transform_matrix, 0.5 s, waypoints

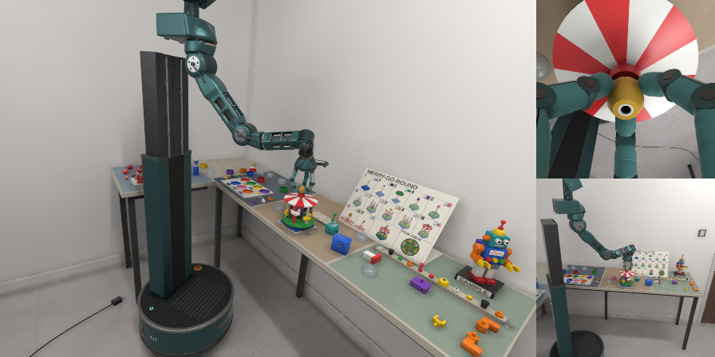R 564 90 988, 0 -1 -100, 3 -100 0, 25, tips 0 -21 152, 18 10 152, -18 11 152. Base. Camera 834 -993 1391, -36 88 -32, 91 40 9
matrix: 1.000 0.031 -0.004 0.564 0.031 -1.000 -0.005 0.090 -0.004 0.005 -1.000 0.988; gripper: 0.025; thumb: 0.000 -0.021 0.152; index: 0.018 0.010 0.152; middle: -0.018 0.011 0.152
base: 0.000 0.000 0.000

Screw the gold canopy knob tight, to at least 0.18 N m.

matrix: 0.583 -0.812 -0.001 0.564 -0.812 -0.583 -0.003 0.090 0.002 0.003 -1.000 0.988; gripper: 0.010; thumb: 0.000 -0.010 0.147; index: 0.003 0.001 0.144; middle: -0.004 0.003 0.144
